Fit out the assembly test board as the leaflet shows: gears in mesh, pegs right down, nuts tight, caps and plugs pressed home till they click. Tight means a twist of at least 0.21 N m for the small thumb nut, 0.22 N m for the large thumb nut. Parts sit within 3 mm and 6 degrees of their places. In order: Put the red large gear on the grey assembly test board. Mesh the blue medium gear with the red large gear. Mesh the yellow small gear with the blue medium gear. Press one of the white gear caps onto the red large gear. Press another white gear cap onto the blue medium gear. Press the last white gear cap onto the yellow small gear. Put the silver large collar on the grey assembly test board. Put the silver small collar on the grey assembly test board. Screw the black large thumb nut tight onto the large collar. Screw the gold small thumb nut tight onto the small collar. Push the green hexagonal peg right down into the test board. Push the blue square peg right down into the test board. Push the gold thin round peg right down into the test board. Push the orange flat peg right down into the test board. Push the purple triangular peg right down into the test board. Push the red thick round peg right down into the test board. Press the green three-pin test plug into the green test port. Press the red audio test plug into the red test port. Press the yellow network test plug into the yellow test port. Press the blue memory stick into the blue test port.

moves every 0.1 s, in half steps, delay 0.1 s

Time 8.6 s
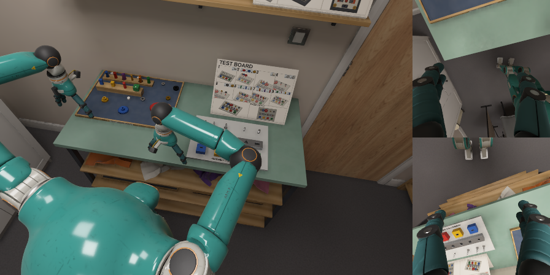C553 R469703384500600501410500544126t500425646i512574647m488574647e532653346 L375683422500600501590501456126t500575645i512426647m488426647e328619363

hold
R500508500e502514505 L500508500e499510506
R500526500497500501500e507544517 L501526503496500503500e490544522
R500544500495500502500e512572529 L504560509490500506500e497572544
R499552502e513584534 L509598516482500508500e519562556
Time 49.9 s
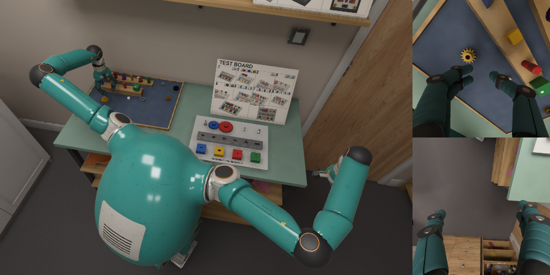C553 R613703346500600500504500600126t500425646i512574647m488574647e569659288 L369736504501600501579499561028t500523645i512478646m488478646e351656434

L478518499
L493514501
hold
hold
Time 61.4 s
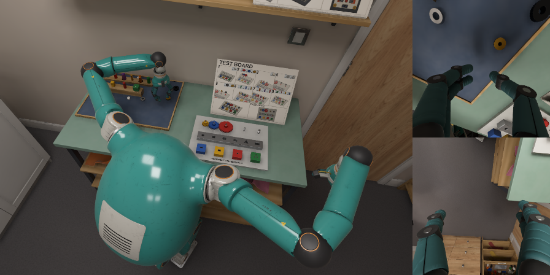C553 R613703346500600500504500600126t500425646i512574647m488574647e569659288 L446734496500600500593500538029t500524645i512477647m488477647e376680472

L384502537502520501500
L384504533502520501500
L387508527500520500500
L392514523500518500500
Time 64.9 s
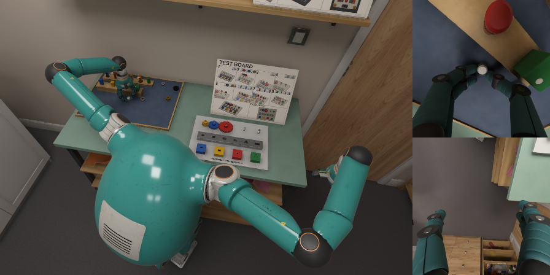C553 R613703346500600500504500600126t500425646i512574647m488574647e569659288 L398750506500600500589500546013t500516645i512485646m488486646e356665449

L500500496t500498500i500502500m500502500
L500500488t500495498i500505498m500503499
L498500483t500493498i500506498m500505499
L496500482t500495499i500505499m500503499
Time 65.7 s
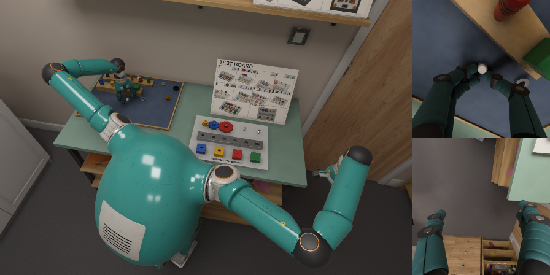C553 R613703346500600500504500600126t500425646i512574647m488574647e569659288 L397750502500600500589500546008t500513645i512486646m488490645e355664446

Lt500499500i500502500m500499501
Li500501500
Lt500500499i500500499m500501500
Lt500502500i500498500m500499500
Lt500503500i500497500m500497499
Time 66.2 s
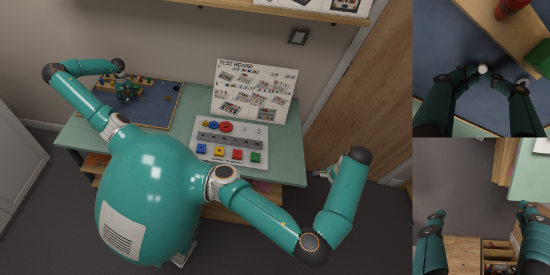C553 R613703346500600500504500600126t500425646i512574647m488574647e569659288 L397750502500600500589500546009t500514645i512486646m488489646e355663446

Lt500504500i500496500m500495499
Lt500505500i500494500m500493500
Lt500505500m500494501
Lm500495501
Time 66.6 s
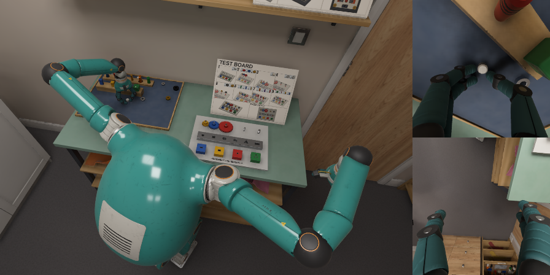C553 R613703346500600500504500600126t500425646i512574647m488574647e569659288 L397750502500600500589500546017t500518645i512482646m488485645e355663446

Lm500497501
hold
Lt500501501
hold
Lm500499500
L500500504
L500498509
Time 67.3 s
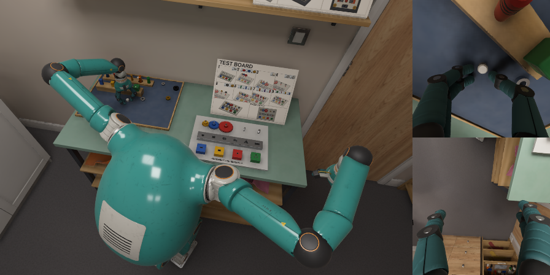C553 R613703346500600500504500600126t500425646i512574647m488574647e569659288 L397750502500600500589500546025t500521646i512479646m488480646e355663446

L500498513
L499498515
L499500511
hold
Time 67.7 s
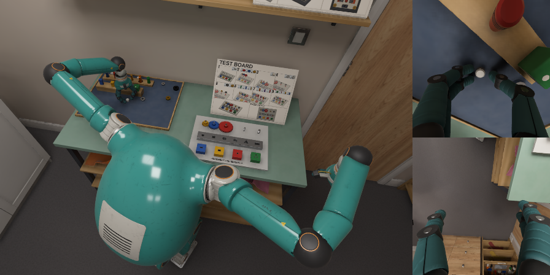C553 R613703346500600500504500600126t500425646i512574647m488574647e569659288 L397749505500600500589500546025t500522646i512479646m488480646e356665448

L499500502
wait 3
Lt500494500i500504501m500504501
hold
Lt500494499i500504500m500505500
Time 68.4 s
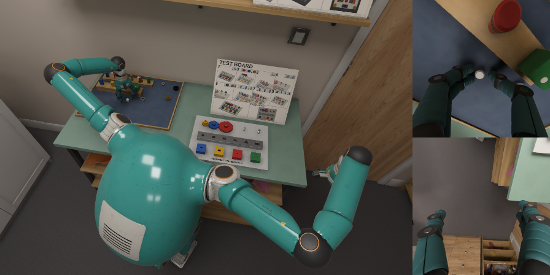C553 R613703346500600500504500600126t500425646i512574647m488574647e569659288 L397749505500600500589500546021t500519646i512481647m488481647e356665448

Lt500494500i500506500m500506500
Lt500495500i500506500m500506500
Lt500495500i500505500m500506500
Lt500497499i500502499m500503499
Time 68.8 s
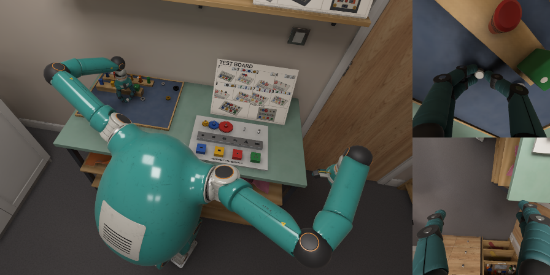C553 R613703346500600500504500600126t500425646i512574647m488574647e569659288 L396749505500600500589500546010t500513646i512486647m488486647e356665448

Lt500493496i500505497m500506497
Lt500488494i500509496m500509496
Lt500487494i500510496m500510496
Lm500510496
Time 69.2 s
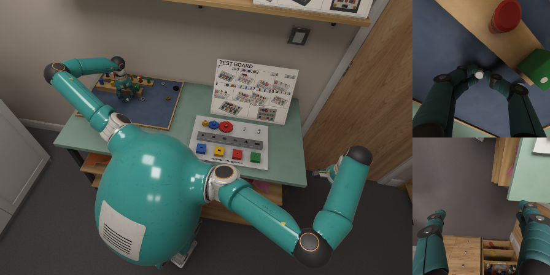C553 R613703346500600500504500600126t500425646i512574647m488574647e569659288 L396749505500600500589500546007t500512645i512487646m488488647e356665448

hold
hold
L500496500
L500490500
L502478501
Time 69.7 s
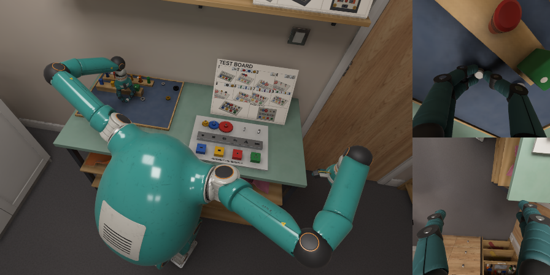C553 R613703346500600500504500600126t500425646i512574647m488574647e569659288 L397749505500600500589500546007t500512645i512487646m488488647e356665448

L506464501499500502500
L523446499
L548434496
L580440491
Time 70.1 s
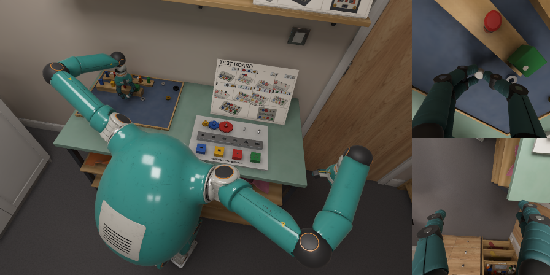C553 R613703346500600500504500600126t500425646i512574647m488574647e569659288 L399741505500600500589500546007t500511645i512487646m488488647e356664447

L605456487499500502500
L618472480
L621484475499500502500
L619492469e565546572
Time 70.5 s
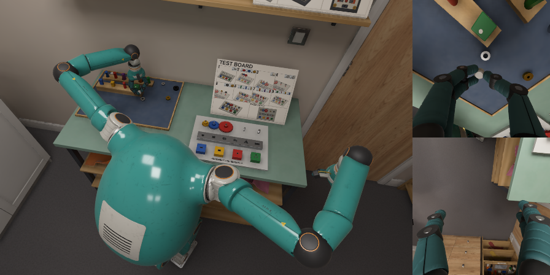C553 R613703346500600500504500600126t500425646i512574647m488574647e569659288 L420731502499600500589501546007t500511645i512487646m488488647e361671457

L617498468499500502500e577536567
L619500462
L618500459497500501500
L616498458
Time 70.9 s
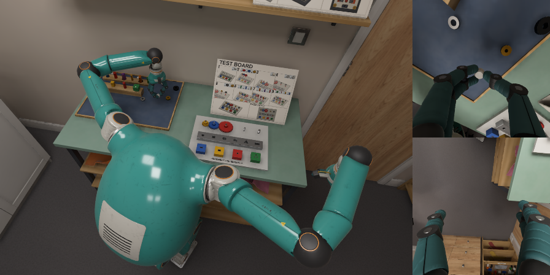C553 R613703346500600500504500600126t500425646i512574647m488574647e569660288 L447730495497600499589503546007t500511645i512487646m488488647e378680473

L615502456
L612502454500500500500
L615500451e613500523
L614500450499500502500e611484513
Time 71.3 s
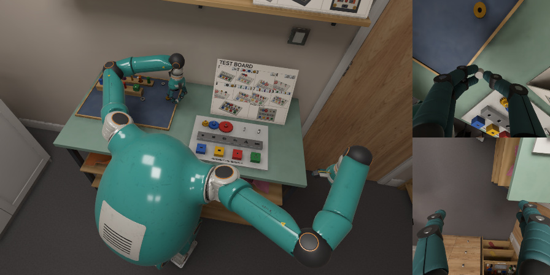C553 R613703346500600500504500600126t500425646i512574647m488574647e569660288 L473730485497600499589503546007t500511645i512487646m488488647e401686483

L614500450
L613502452
L613500452
L612502454500500500500
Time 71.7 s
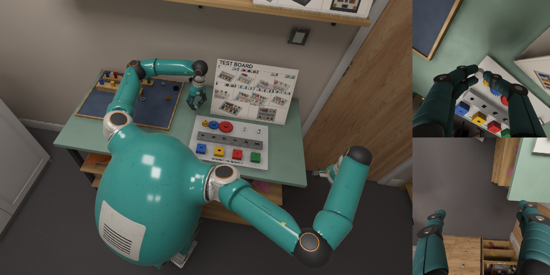C553 R613703346500600500504500600126t500425646i512574647m488574647e569659288 L498730475496600498588505546007t500511645i512487646m488488647e428684484

L612506454
L608512456500500500500
L601518461
L580524471
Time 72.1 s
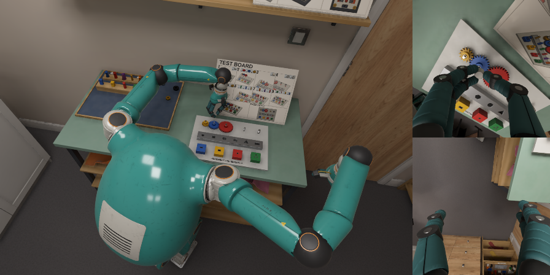C553 R613703346500600500504500600126t500425646i512574647m488574647e569659288 L523731465494600498588506546007t500511645i512487646m488488647e453685477

L553528481
L527526492
L508518498
L499510502
